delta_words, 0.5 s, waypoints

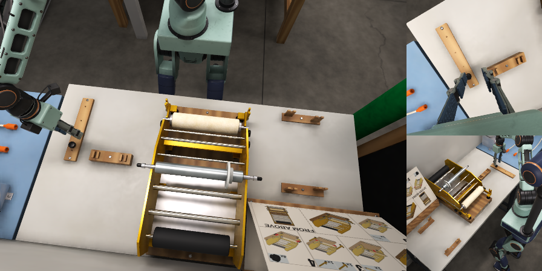R -436 757 274, 7 100 2, 95 -6 -31, 45. Base. Camera 871, 1 94 33, 100 -1 0

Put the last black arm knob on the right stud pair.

R left 31 down 13 near 18 tipnear 1 ccw 12 tipleft 4
